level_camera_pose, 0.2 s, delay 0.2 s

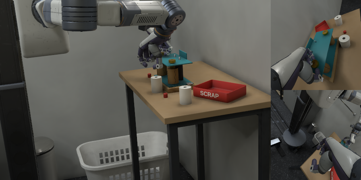R 25 362 1485, 0 100 0, -60 0 80, 21, tips 16 21 107, 17 72 107, 6 44 74, -10 40 66, -21 39 59. L 84 425 1977, 0 100 0, -85 0 53, 19, tips 17 -23 107, 17 -71 107, 6 -43 74, -10 -40 66, -21 -39 59. Base. Camera 540, -2 28 96, 100 8 0
R506590621500600500440500580021t500500500i500500500m500500500r500500500l500500500 L521606744500600500415500553019t500500500i500500500m500500500r500500500l500500500 B500500500

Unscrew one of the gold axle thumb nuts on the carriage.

R506590621500600500440500580022t500499500l500500499 L521606744500600500438499578019
